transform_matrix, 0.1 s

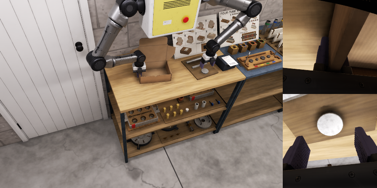R -39 -361 80, 0 1 -100, -1 -100 -1, 80. L 77 148 28, -1 0 -100, -20 -98 0, 9. Base. Camera -1050 548 1153, 62 -23 -75, -34 -94 1
right matrix: 1.000 -0.006 -0.001 -0.039 -0.005 -1.000 0.006 -0.361 -0.001 -0.006 -1.000 0.080; gripper: 0.080
left matrix: 0.980 -0.199 -0.005 0.077 -0.199 -0.980 -0.001 0.148 -0.005 0.002 -1.000 0.028; gripper: 0.009
base: 0.000 0.000 0.000

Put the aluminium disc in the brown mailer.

right matrix: 1.000 -0.006 -0.001 -0.037 -0.006 -1.000 0.006 -0.361 -0.001 -0.006 -1.000 0.054
left matrix: 0.980 -0.199 -0.005 0.077 -0.199 -0.980 0.000 0.148 -0.005 0.001 -1.000 0.028; gripper: 0.000
